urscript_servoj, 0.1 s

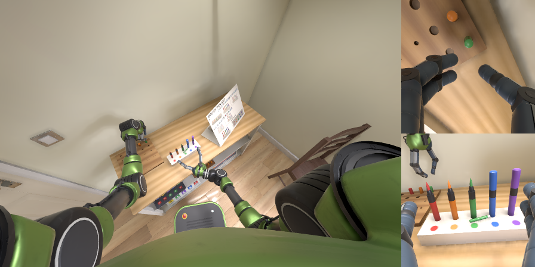R joints -17 -16 80 110 -56 -33, 457 10 132, 89 46 0, 46 -89 0, 126, tips 0 -75 145, 12 74 147, -12 74 147. L joints 11 22 71 14 -53 154, 670 317 112, 4 5 -100, 99 -16 3, 26, tips 0 22 145, 12 -21 147, -12 -21 146. Torso joints 747. Base. Camera 102 -10 939, 54 -8 -84, -15 -99 0
servoj([-0.2941, -0.2870, 1.3964, 1.9202, -0.9698, -0.5720]) # right
rq_move(0) # right
set_thumb([0.000, -0.075, 0.145]) # right
set_index([0.012, 0.074, 0.147]) # right
set_middle([-0.012, 0.074, 0.147]) # right
servoj([0.1865, 0.3852, 1.2309, 0.2403, -0.9211, 2.6959]) # left
rq_move(203) # left
set_thumb([0.000, 0.022, 0.145]) # left
set_index([0.012, -0.021, 0.147]) # left
set_middle([-0.012, -0.021, 0.146]) # left
set_torso([0.747])
set_base([0.000, 0.000, 0.0000])

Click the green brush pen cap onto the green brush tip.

servoj([-0.2937, -0.2872, 1.3960, 1.9209, -0.9707, -0.5732]) # right
servoj([0.2092, 0.4990, 0.9733, 0.1996, -0.8562, 2.7825]) # left
set_index([0.012, -0.020, 0.147]) # left
set_middle([-0.012, -0.021, 0.147]) # left
set_base([0.000, 0.000, -0.0003])
